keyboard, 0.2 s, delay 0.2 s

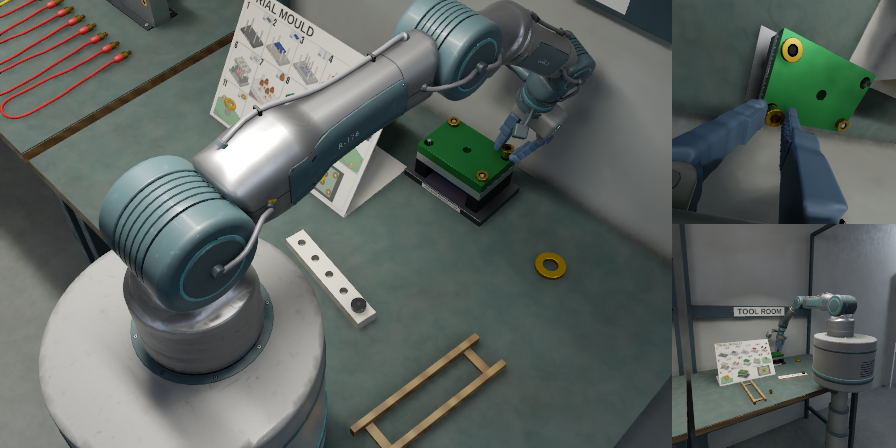R 320 1029 1004, -20 96 18, -71 -27 65, 22. Base. Camera 1156, 0 79 62, 100 0 0

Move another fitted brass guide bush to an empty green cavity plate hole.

> r2 x8
